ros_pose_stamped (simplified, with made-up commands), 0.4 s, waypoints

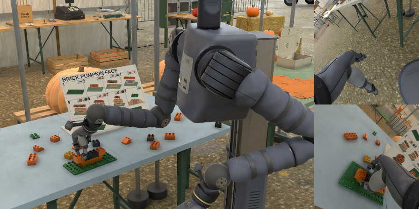R 470 -232 851, 2 2 -100, 50 -86 -1, 19, tips 15 22 124, 15 69 125, 7 45 63, -10 43 56, -22 42 51. L 186 249 795, -6 -2 -100, -100 -6 6, 96, tips 15 12 123, 21 -106 124, 4 -106 125, -13 -107 122, -28 -104 102. Base. Camera 416 1112 1523, -17 -93 -34, -98 18 0
right_pose: {position: {x: 0.4701, y: -0.2318, z: 0.8510}, orientation: {x: -0.965, y: -0.261, z: -0.009, w: 0.005}}
right_gripper: {position: 0.0195}
right_thumb: {thumb_x: 0.0147, thumb_y: 0.0222, thumb_z: 0.1239}
right_index: {index_x: 0.0147, index_y: 0.0686, index_z: 0.1252}
right_middle: {middle_x: 0.0066, middle_y: 0.0447, middle_z: 0.0627}
right_ring: {ring_x: -0.0101, ring_y: 0.0430, ring_z: 0.0558}
right_little: {little_x: -0.0218, little_y: 0.0418, little_z: 0.0511}
left_pose: {position: {x: 0.1859, y: 0.2493, z: 0.7954}, orientation: {x: 0.729, y: -0.683, z: -0.016, w: 0.028}}
left_gripper: {position: 0.0960}
left_thumb: {thumb_x: 0.0151, thumb_y: 0.0120, thumb_z: 0.1231}
left_index: {index_x: 0.0211, index_y: -0.1057, index_z: 0.1242}
left_middle: {middle_x: 0.0040, middle_y: -0.1062, middle_z: 0.1253}
left_ring: {ring_x: -0.0125, ring_y: -0.1069, ring_z: 0.1215}
left_little: {little_x: -0.0281, little_y: -0.1044, little_z: 0.1022}
base: {forward: 0.0000, left: 0.0000, turn_left: 0.000}

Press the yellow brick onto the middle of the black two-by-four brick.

right_pose: {position: {x: 0.4966, y: -0.2909, z: 0.8695}, orientation: {x: -0.936, y: -0.352, z: -0.002, w: 0.000}}
right_gripper: {position: 0.0336}
right_thumb: {thumb_x: 0.0147, thumb_y: 0.0132, thumb_z: 0.1239}
right_index: {index_x: 0.0147, index_y: 0.0796, index_z: 0.1252}
right_middle: {middle_x: 0.0066, middle_y: 0.0437, middle_z: 0.0717}
right_ring: {ring_x: -0.0100, ring_y: 0.0405, ring_z: 0.0615}
right_little: {little_x: -0.0219, little_y: 0.0406, little_z: 0.0553}
left_pose: {position: {x: 0.1858, y: 0.2494, z: 0.7953}, orientation: {x: 0.729, y: -0.683, z: -0.016, w: 0.027}}
base: {forward: -0.0001, left: 0.0000, turn_left: 0.000}
